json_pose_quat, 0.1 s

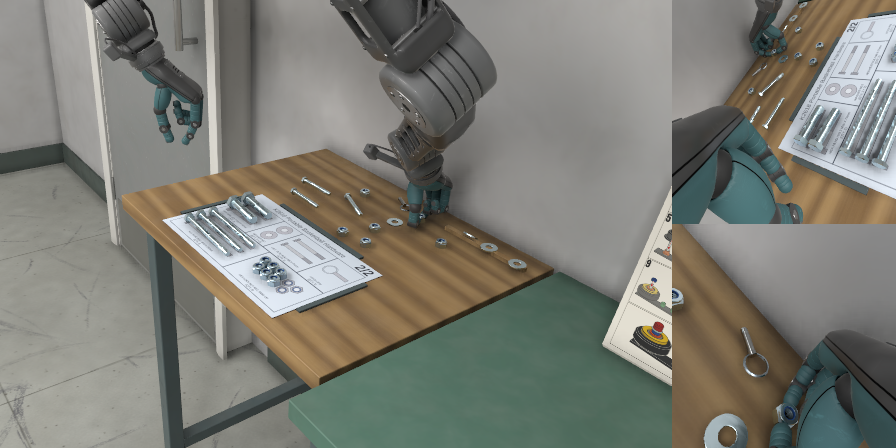R 525 -57 -4, 0 0 -100, 92 38 0, 8, tips 18 30 107, 18 62 108, 7 44 74, -10 41 66. L 183 247 129, -8 5 -100, -84 54 9, 4, tips 15 -33 124, 16 -61 126, 6 -44 74, -10 -40 66. Base. Camera -296 -847 568, 55 70 -46, 80 -59 5
{"right": {"position": [0.525, -0.057, -0.004], "rotation": [0.001, -0.557, -0.831, 0.002], "gripper": 0.008, "thumb": [0.018, 0.030, 0.107], "index": [0.018, 0.062, 0.108], "middle": [0.007, 0.044, 0.074], "ring": [-0.010, 0.041, 0.066]}, "left": {"position": [0.183, 0.247, 0.129], "rotation": [0.022, 0.479, -0.877, -0.042], "gripper": 0.004, "thumb": [0.015, -0.033, 0.124], "index": [0.016, -0.061, 0.126], "middle": [0.006, -0.044, 0.074], "ring": [-0.010, -0.040, 0.066]}, "base": [0.000, 0.000, 0.000]}

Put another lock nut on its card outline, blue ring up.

{"right": {"position": [0.524, -0.058, -0.005], "rotation": [0.002, -0.556, -0.831, 0.002], "gripper": 0.004, "thumb": [0.018, 0.033, 0.105], "index": [0.018, 0.058, 0.106], "middle": [0.007, 0.044, 0.072], "ring": [-0.010, 0.041, 0.064]}, "left": {"position": [0.182, 0.246, 0.129], "index": [0.016, -0.060, 0.126], "ring": [-0.010, -0.041, 0.065]}}
